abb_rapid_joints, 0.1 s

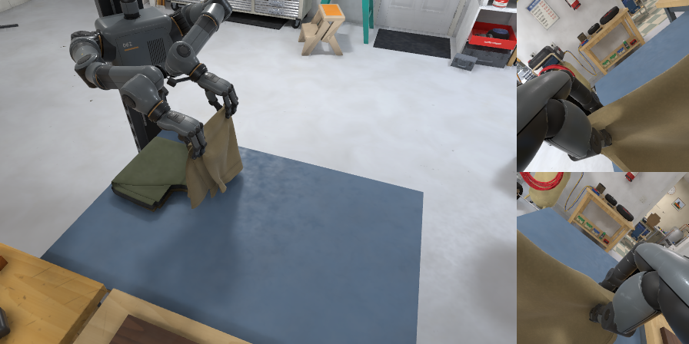R joints 91 31 -53 36 88 -55 -15, 835 -112 1055, 21 14 -97, 79 55 25, 2, tips 16 32 123, 24 50 125, 6 51 126, -13 47 121. L joints 114 35 -103 80 70 -83 104, 718 46 1054, 21 14 -97, -80 -55 -26, 2, tips 13 -38 122, 24 -55 125, 6 -58 125, -13 -51 121. Torso joints 548. Base. Camera 1557 -396 1701, -59 40 -70, 56 83 0
T_ROB_R: MoveAbsJ [90.8,30.7,-53.0,36.0,87.6,-55.2,-14.9], vmax, fine, tool0;
T_ROB_R: g_MoveTo 2.4;
T_ROB_R: Set_thumb [16.3,31.7,123.3];
T_ROB_R: Set_index [23.7,50.1,124.7];
T_ROB_R: Set_middle [5.6,51.2,126.0];
T_ROB_R: Set_ring [-12.6,47.4,120.8];
T_ROB_L: MoveAbsJ [114.4,34.7,-102.5,80.1,70.3,-83.0,103.9], vmax, fine, tool0;
T_ROB_L: g_MoveTo 2.3;
T_ROB_L: Set_thumb [13.0,-37.9,122.5];
T_ROB_L: Set_index [24.2,-55.3,124.9];
T_ROB_L: Set_middle [5.6,-58.1,125.4];
T_ROB_L: Set_ring [-12.9,-50.8,120.8];
Set_torso [547.5];
Set_base [0.0,0.0,0.0];

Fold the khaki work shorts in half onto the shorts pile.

T_ROB_R: MoveAbsJ [86.6,35.3,-53.7,45.3,86.5,-53.6,-10.8], vmax, fine, tool0;
T_ROB_R: g_MoveTo 0.0;
T_ROB_R: Set_thumb [22.4,72.2,102.9];
T_ROB_R: Set_index [21.7,24.7,110.7];
T_ROB_R: Set_middle [5.6,35.3,116.9];
T_ROB_R: Set_ring [-12.7,47.1,120.7];
T_ROB_L: MoveAbsJ [113.8,34.5,-102.8,81.9,69.4,-83.0,105.9], vmax, fine, tool0;
T_ROB_L: g_MoveTo 0.0;
T_ROB_L: Set_thumb [21.8,-75.1,102.1];
T_ROB_L: Set_index [22.3,-31.9,113.2];
T_ROB_L: Set_middle [5.6,-43.0,118.1];
T_ROB_L: Set_ring [-12.1,-45.4,118.1];
